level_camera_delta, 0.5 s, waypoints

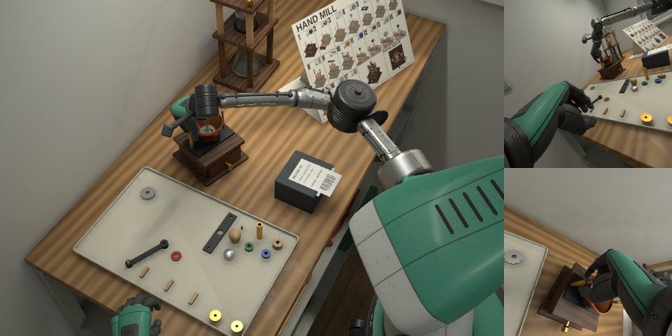R -165 1014 933, 9 99 10, -66 -1 75, 10, tips 15 29 125, 16 65 125, 7 43 71, -10 41 63, -22 40 57. L -201 1035 453, 13 83 54, 20 51 -84, 16, tips 15 -32 124, 21 -62 125, 4 -62 125, -13 -63 122, -28 -65 109. Base. Camera 2004, -1 78 63, 100 1 0

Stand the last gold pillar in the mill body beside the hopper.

R501478499500500500501t500498500i500502500m499500502r500500503l500499502 L500500500500500501501t500501499i500500500m500499500r500499500l500501500 B500500500
